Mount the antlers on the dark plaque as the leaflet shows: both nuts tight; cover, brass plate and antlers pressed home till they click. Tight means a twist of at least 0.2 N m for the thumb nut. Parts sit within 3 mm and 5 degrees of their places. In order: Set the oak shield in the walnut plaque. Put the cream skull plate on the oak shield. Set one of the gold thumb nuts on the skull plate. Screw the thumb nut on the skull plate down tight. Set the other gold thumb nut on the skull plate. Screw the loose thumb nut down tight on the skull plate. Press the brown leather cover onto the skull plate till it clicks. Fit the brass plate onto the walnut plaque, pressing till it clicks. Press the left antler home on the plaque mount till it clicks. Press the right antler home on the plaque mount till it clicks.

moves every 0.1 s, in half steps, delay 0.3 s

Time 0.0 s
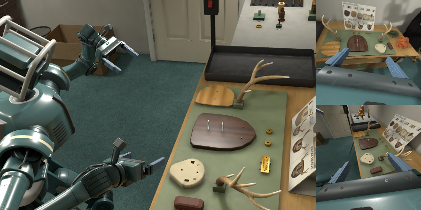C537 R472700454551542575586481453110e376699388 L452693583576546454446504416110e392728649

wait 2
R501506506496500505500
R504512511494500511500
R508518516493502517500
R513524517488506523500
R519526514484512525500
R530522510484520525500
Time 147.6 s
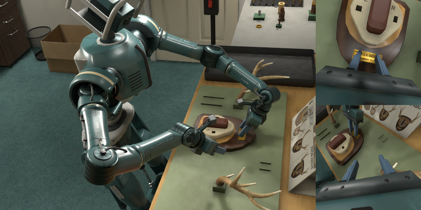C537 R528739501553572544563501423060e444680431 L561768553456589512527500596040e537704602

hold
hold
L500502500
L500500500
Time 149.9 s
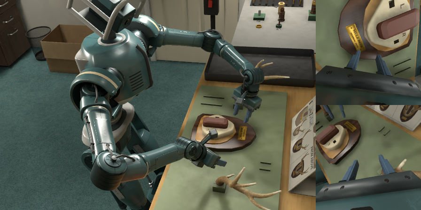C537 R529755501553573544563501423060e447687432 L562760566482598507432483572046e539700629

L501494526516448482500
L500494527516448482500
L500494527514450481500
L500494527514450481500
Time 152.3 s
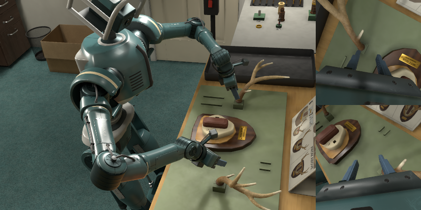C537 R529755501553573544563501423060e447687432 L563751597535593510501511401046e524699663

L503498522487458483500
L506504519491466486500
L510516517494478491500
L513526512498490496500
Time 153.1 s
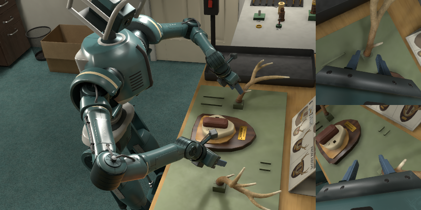C537 R529755501553573544563501423060e447687432 L566753606546587518549492413046e518702667

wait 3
L506514502
L512528504
L515534506
L517534507
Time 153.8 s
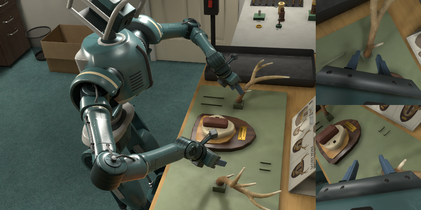C537 R529755501553573544563501423060e447687432 L566753606546587518549492413046e518702667

L515530506
L514524505e501500498
L508514503
hold
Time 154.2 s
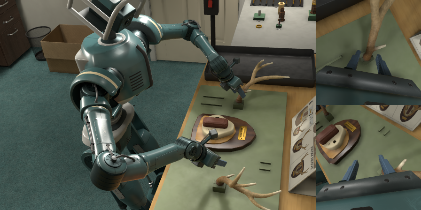C537 R529755501553573544563501423060e447687432 L569760607546587518549492413046e518704667

hold
L500500500500500500460
L500500500500500500460
L500500500500500500460
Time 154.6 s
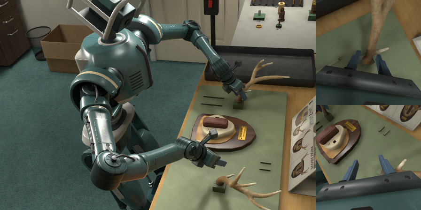C537 R529755501553573544563501423060e447687432 L571763607546587518548492413046e518704667

L500500500500500500466
hold
hold
L500496500
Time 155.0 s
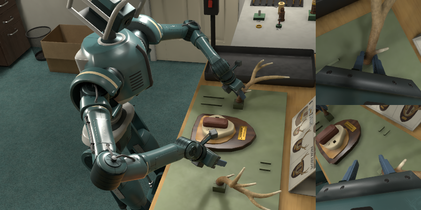C537 R529755501553573544563501423060e447687432 L571763607546587518548492413022e518704667

L500480500
R500500500 L498458499500502500500
L496426492500510497500
L494416485500520497500
L491426476498534499500
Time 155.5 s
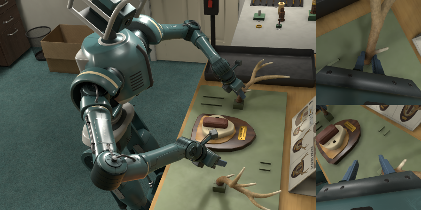C537 R529755501552573544563501423060e447687432 L571761607546587518548492413021e518704667

L485446469498544499500
L483460465498548499500
L485464464498548499500
L483466463498548499500
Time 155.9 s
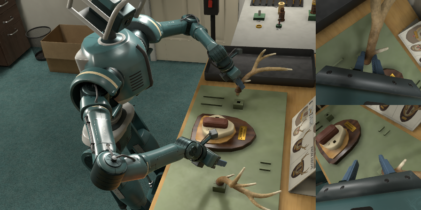C537 R529755501552573544563501423060e448687432 L569746603549587508531491405021e518698670

L482464464498548496500
L482464464497548498500
L482466464498548499500
L480466463498548499500
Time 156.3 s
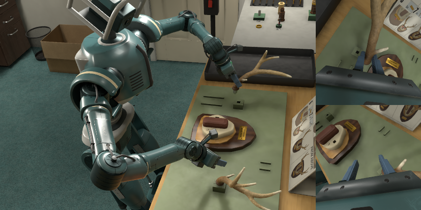C537 R529755501552573544563501423060e448687432 L565739597549587492500490400021e516694673

L479464465497548498500e496480505
L479464465497548498500
L479464465497550498500
L479466465498550499500
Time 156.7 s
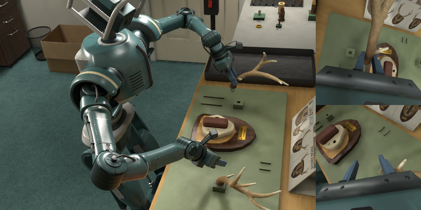C537 R529755501552573544563501423060e448687432 L561732589544586474465490407021e514691675

L478466466498548499500
L478466466497548498500
L478472466497548498500
L476482465498548499500
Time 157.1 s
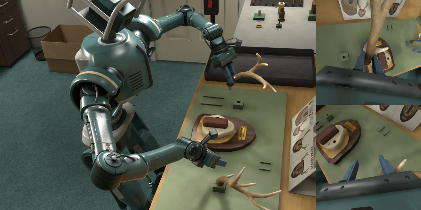C537 R529755501553573544563501423060e448687432 L556723581531585457431489429021e515688675

L476494465498548499500
L475508467497548500500
L475520467496548499500
L473528465497548498500
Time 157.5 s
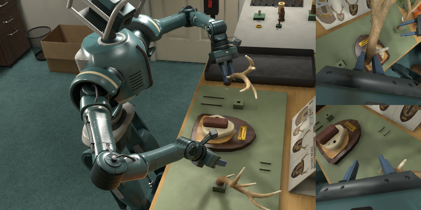C537 R529755501553573544563501423060e448687432 L551718574514584448410489458021e518688672

L472530467497548498500e521516471
L472530467498548499500
L474528468498548499500
L474530468498548499500
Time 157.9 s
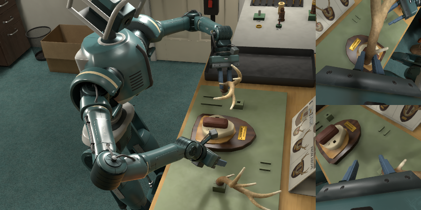C537 R529755501552573544563501423060e448687432 L545723566496583445401490492021e522692667

L475530469496548499500
L474530471496548499500
L474530471497548500500
L474530471498548499500
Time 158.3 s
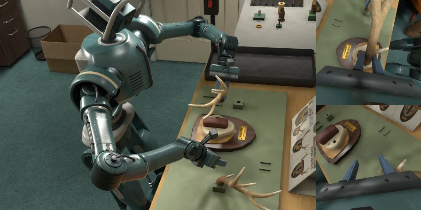C537 R529755501553573544563501423060e447687432 L540729559477583449404490528021e527696659

L474530471498548499500
L476528472498548499500
L477528473498544499500
L479528477498538499500
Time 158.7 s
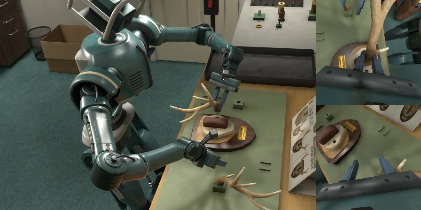C537 R529755501553573544563501423060e447687432 L534736553461582459420492560021e532701648

L483526483497532500500
L488528489497522500500
L495530494498512499500
L500520497
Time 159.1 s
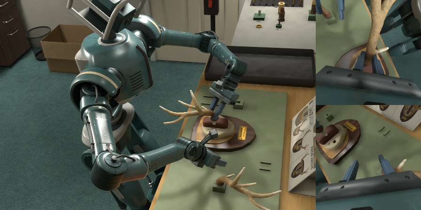C537 R529755501553573544563501423060e447687432 L529742548451583473442493581021e535705636

hold
hold
hold
hold
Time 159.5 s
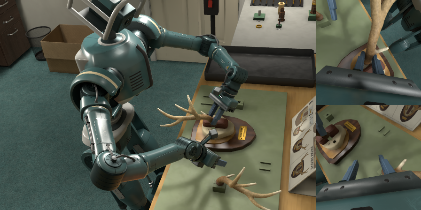C537 R529755501552573544563501423060e447687432 L528747547449583476449494586021e536707632

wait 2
L500502500
L500506500500500503500
L500510500
L500510500
L500512500
L500512500
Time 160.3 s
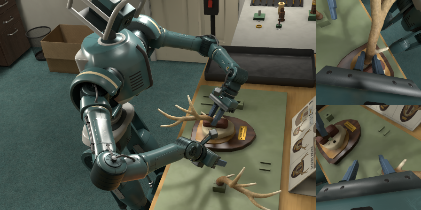C537 R529755501553573544563501423060e447687432 L529748547449583476449493586021e535707632

L500510500
L500510500
L500510500
L500510500
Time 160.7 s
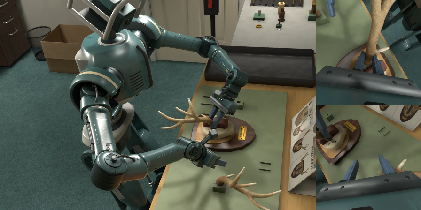C537 R529755501553573544563501423060e447687432 L528751547449582476449493586021e535708632

L500510500
L499512502
L499512502
L500512500
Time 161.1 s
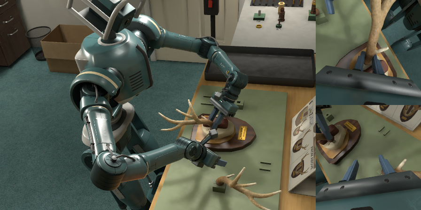C537 R529755501553573544563501423060e447687432 L529753547449582476449493586021e535709632

L498510499
L500510500
L499510502502500501500
L499514504
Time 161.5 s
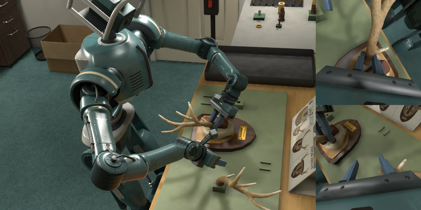C537 R529755501553573544563501423060e447687432 L529756547449582476449493586021e534710632

L501518506
L500522507503500500500
L501528508506500499500
L500532510
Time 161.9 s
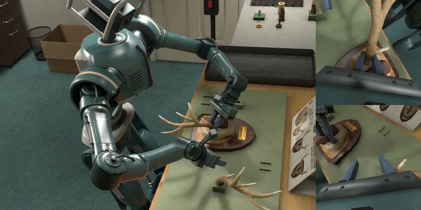C537 R529755501553573544563501423060e447687432 L529756547449582476449493586021e534711632

L502538511
L500542513506498499500
L502546514508498499500
L503502500499500502500
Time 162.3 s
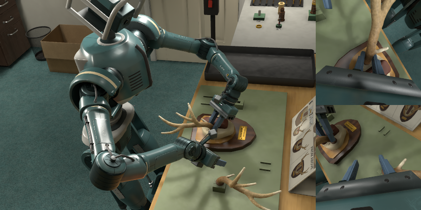C537 R529755501553573544563501423060e447687432 L528757547449583476450493586021e534711631

hold
L503502500500500500500
R500498500
hold
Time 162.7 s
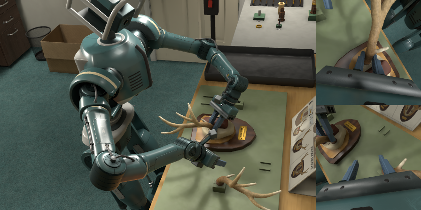C537 R529755501552573544563501423060e447687432 L529757547448582476450493586021e534711632

hold
L503500500
L503498500
hold
L503496500
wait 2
L500500500500500500500
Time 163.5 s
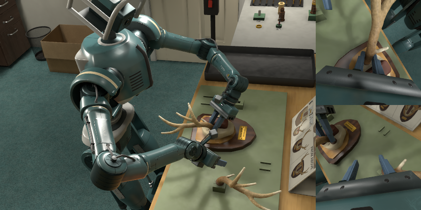C537 R529755501553573544563501423060e448687432 L529757547448582476450493586021e534711632

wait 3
R501490498500510503486 L500500500500500500515
R501478496500522503500 L502496501
R503466492499534504500 L515478506501500498500
R504456491500542507500 L529458514
R506448489501550506500 L543440527500492500500
R506446489501554506500 L546432539497482500500
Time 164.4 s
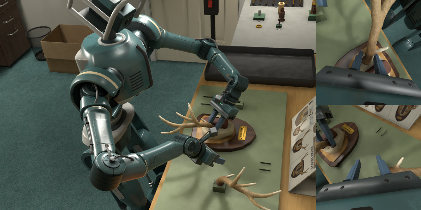C537 R529752501556574538555502416046e447687432 L529756547448582476450493586036e534711632

R506446489501554508500e535486506 L538444546497472498500
R504444488501554508500 L528464546497466498500
R501446488501554508500 L523478547497462500500
R501448488500554507500 L522486548496462499500
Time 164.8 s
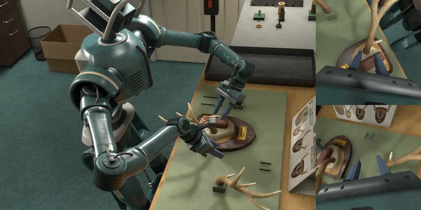C537 R530741498562577517521504402046e448688432 L538743553451582470442495581036e535705637

R501456488500554507500 L522492551496462499500
R500466487500554510500 L525496551496462499500
R500488487500554510500 L525498551496462499500
R498512489500554507500 L524500552497464498500
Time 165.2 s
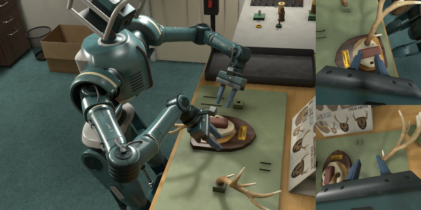C537 R531729496560580493482505402046e458684435 L543739564462581456422497562036e530702652

R497536488500554507500e551512535 L524500552497464498500
R496550489500554507500 L525500553496462499500
R496556489501554508500e541524535 L525500553496462499500
R496558492501552508500e539510534 L525500553496462499500
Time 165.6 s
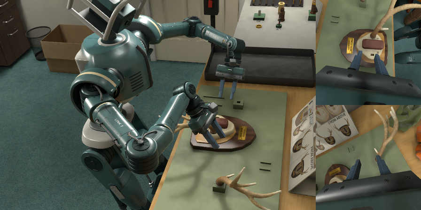C537 R531729493547583472445503416046e471683441 L548738575477580445408500539036e521699666

R496556492500552507500e537494530 L524498555498462499500
R496554492500550507500e536490532 L526500556498462499500
R496552492501544506500e527496525 L526500556496462499500
R498548489501536506500e517506517 L524500555496464499500
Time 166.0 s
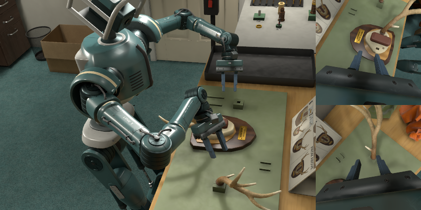C537 R530740491528586457417498444046e480687448 L553738586494578438401501511036e511693677

R501542486500522503500 L524498555497464498500
R501534486 L525500553497462498500
R500520490 L525504553496462499500
R501506496500500500500 L524512552496462499500
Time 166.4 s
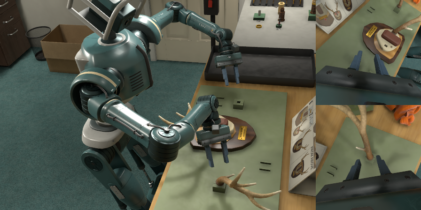C537 R529751489510587451404494471046e486686453 L559738598512577437401502484036e501686685

L523520549497462498500
L521526545497462498500
R500500500 L519532541497462498500
L519540541497464498500
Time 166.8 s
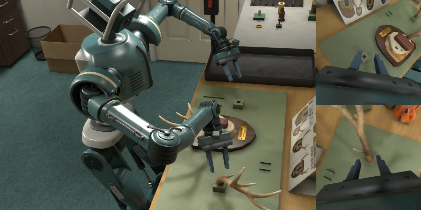C537 R529755487509586451404494473046e485689453 L564739609530574440410502457036e493679688

L515540536496466499500
L513536532497470500500
L511528526498476499500
L510520517498482499500
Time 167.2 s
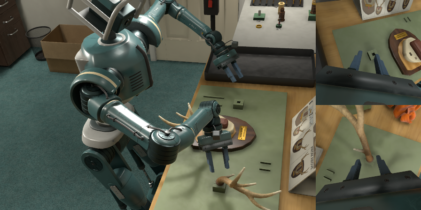C537 R529755487509586451404494473046e485689453 L568747618546572449425501434036e490676689

hold
L500504503500496500500
L500500500
hold
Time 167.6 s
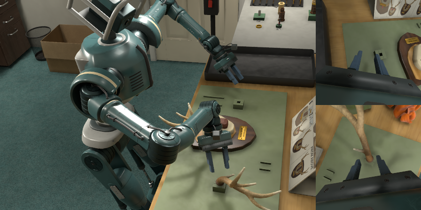C537 R529755487509586451404494473046e485689453 L570752623554571455436500423036e490677689

hold
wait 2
R502514491
R503526482502500501500
R503534480
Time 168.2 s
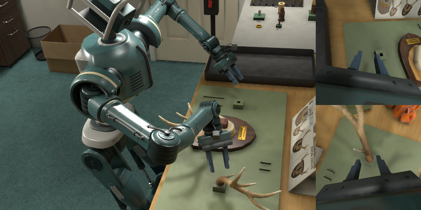C537 R529755487509586451404494473046e485689453 L570752623554571456437500423036e490677689

R504534481
R503530482
R502524487
R502514491
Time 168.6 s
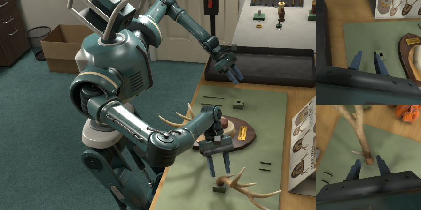C537 R529758485508587451404494473046e484690452 L571752623554571456437500423036e490677689

hold
R500500500
hold
R499500502500500500460
